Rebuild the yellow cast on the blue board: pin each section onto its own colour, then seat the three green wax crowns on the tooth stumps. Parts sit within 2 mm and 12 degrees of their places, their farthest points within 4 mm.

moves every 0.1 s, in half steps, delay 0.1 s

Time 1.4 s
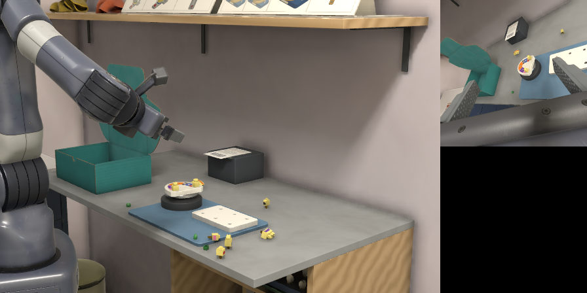C513 R468557560528536589580542458110e399497560

hold
R503506500497502503500
R508518500492504506460
R518528500485508511460
R527534500478512515460
R533534500474516517460
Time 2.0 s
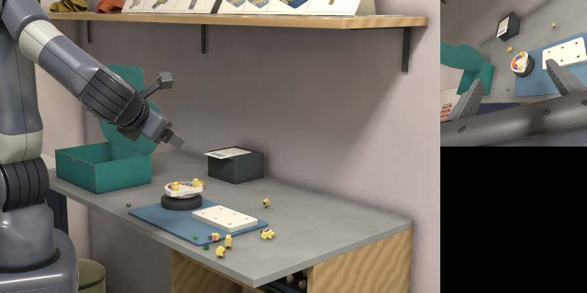C513 R472563560530547583574543449083e399497561

R531532498473518518460
R530530500474518517460
R531530498474520517460
R533530500473520516467
R533530500474522514500
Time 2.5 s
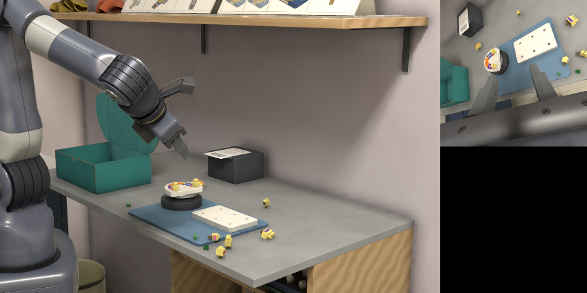C513 R480571559533570563557538427038e396497564

R531532498474524511500
R531534498474524511500
R531538498474524511500
R531542498475524510500
R531550498475524507500
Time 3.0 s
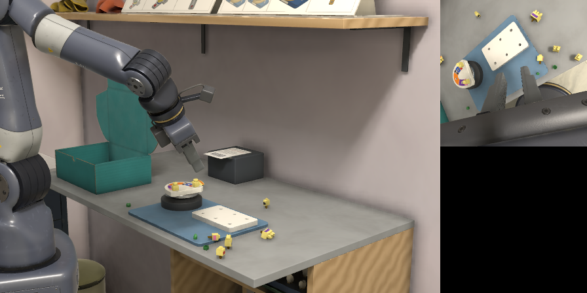C513 R489581559536586536535523409023e396497564

R531558498473526506500
R530570500475526504500
R530582500476524503500
R523586499480520501500
R515578498487514499500
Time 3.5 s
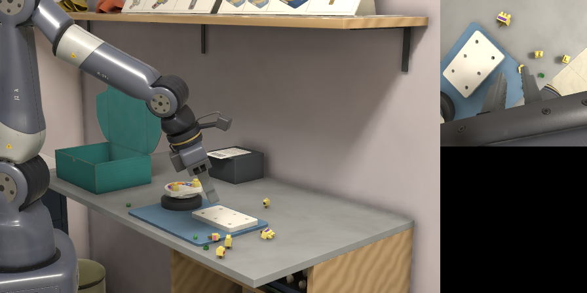C513 R497601559538592507513502401023e408498563

R507558498493508499500
R501536499497504500500
R500516500
R500506500
hold
